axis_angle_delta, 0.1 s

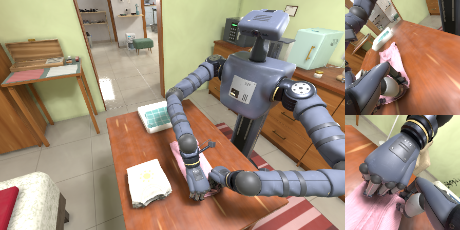R 554 171 16, 1 0 -100, 27 96 0, 4, tips 15 30 124, 21 50 126, 4 48 126, -13 47 121, -27 49 109. L 459 194 16, -1 -4 -100, 27 96 -4, 0, tips 13 -41 124, 22 -50 126, 4 -53 124, -13 -47 122, -27 -49 109. Base. Camera 858 382 679, -49 -63 -60, -79 62 0

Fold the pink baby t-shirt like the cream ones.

right position: 0.0 -0.1 -0.5; rotation: -0.11 0.99 0.01 0.1; gripper: 0.0; thumb: 0.2 2.6 -0.9; index: -0.2 -1.4 -0.6; middle: 0.1 -0.6 -0.4; ring: 0.0 0.0 0.0; little: 0.0 0.0 0.0
left position: 0.0 0.1 -0.3; rotation: 0.39 0.92 0.05 0.3; thumb: 0.7 -3.6 -2.0; index: -0.4 2.2 -1.1; middle: 0.1 0.9 -0.4; little: 0.0 0.0 0.0
base: 0.0 0.0 0.0
